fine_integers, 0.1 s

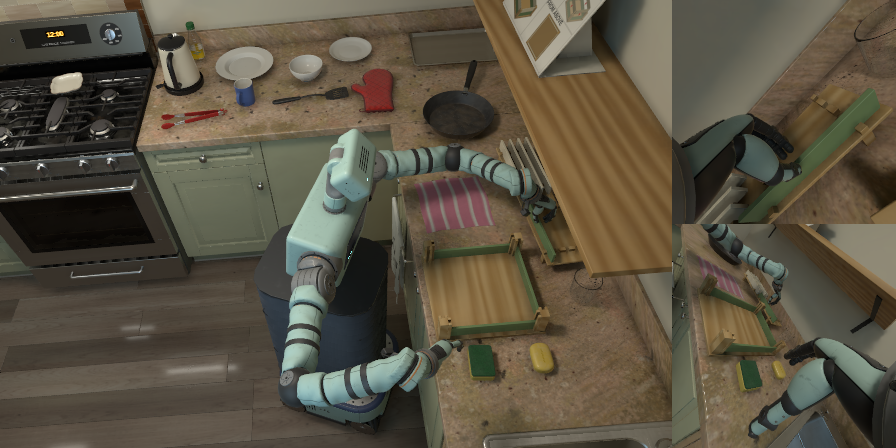R 450 -353 1142, 11 19 -98, 51 83 22, 81, tips 13 -10 103, 18 89 104, 3 90 105. L 635 287 1015, 1 1 -100, -90 -44 -1, 15, tips 13 -25 104, 18 -53 105, 4 -53 105. Base. Camera 508 -1023 2421, -27 60 -76, 94 34 -7
44987,-35346,114211,8297,29515,3320,8060,1268,-1047,10326,1778,8915,10421,343,8973,10523,63530,28735,101475,-26547,16632,-14,1504,1278,-2519,10447,1768,-5273,10514,364,-5294,10528,0,0,0

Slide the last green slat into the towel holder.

44997,-35343,114210,8296,29514,3304,8060,1258,-1031,10331,1785,8896,10429,337,8961,10529,63495,28778,101226,-26544,16634,-14,1530,1265,-2532,10445,1766,-5278,10513,366,-5300,10525,2,6,-1
